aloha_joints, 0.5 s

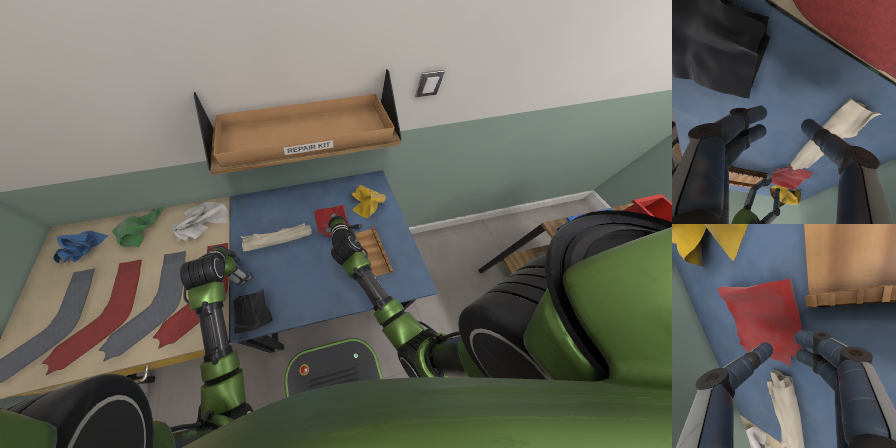R joints -17 -7 96 -42 -26 -134, 575 -125 840, 50 0 -87, -87 2 -50, 24, tips 0 -21 146, 12 20 146, -12 20 147. L joints 5 -12 119 2 -65 -160, 462 218 893, 9 -24 -97, 94 34 0, 38, tips 0 28 146, 12 -27 147, -12 -27 147. Torso joints 678. Base. Camera 99 -16 1669, 51 -12 -85, -23 -97 0
[0.091, -0.215, 2.081, 0.030, -1.126, -2.791, 0.30, 0.000, 0.028, 0.146, 0.012, -0.027, 0.147, -0.012, -0.027, 0.147, -0.297, -0.115, 1.667, -0.731, -0.454, -2.342, 0.19, 0.000, -0.021, 0.146, 0.012, 0.020, 0.146, -0.012, 0.020, 0.147, 0.678, 0.000, 0.000, 0.000]

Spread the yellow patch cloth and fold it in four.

[0.091, -0.215, 2.081, 0.030, -1.126, -2.791, 0.30, 0.000, 0.028, 0.146, 0.012, -0.027, 0.147, -0.012, -0.028, 0.147, -0.294, -0.106, 1.694, -0.680, -0.480, -2.399, 0.20, 0.000, -0.021, 0.145, 0.012, 0.020, 0.146, -0.012, 0.020, 0.146, 0.678, 0.000, 0.000, 0.000]
